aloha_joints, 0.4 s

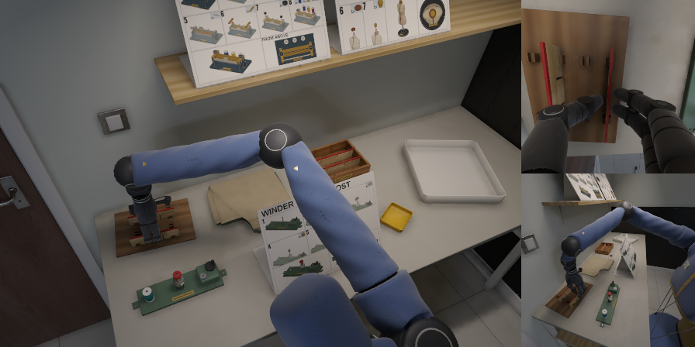R joints 114 -6 -115 73 -69 31 -3, 811 227 60, -1 0 -100, -99 12 1, 16, tips 0 -20 176, 15 18 178, -15 18 178. Torso joints 502. Base. Camera -87 212 1184, 64 -28 -71, -40 -92 0
[1.988, -0.111, -2.015, 1.281, -1.211, 0.536, -0.056, 0.10, 0.000, -0.020, 0.176, 0.015, 0.018, 0.178, -0.015, 0.018, 0.178, 0.502, 0.000, 0.000, 0.000]

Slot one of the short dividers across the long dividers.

[1.988, -0.110, -2.015, 1.282, -1.211, 0.536, -0.055, 0.01, 0.000, -0.012, 0.176, 0.015, 0.011, 0.178, -0.015, 0.009, 0.179, 0.502, 0.000, 0.000, 0.000]
